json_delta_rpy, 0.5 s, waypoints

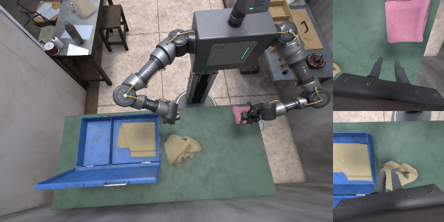R 362 -324 252, 0 0 -100, -20 98 0, 16. L 381 204 153, 10 -3 -99, 27 96 0, 33. Base. Camera 671 -344 1333, -34 0 -94, 7 100 -3

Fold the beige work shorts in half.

{"right": {"position": {"x": 0.1, "y": 0.6, "z": 0.3}, "rotation": {"roll": -0.1, "pitch": 0.0, "yaw": -0.1}}, "left": {"position": {"x": 0.2, "y": 0.0, "z": -0.3}}, "base": {"forward": 35.1, "left": -3.7, "turn_left": -12.8}}
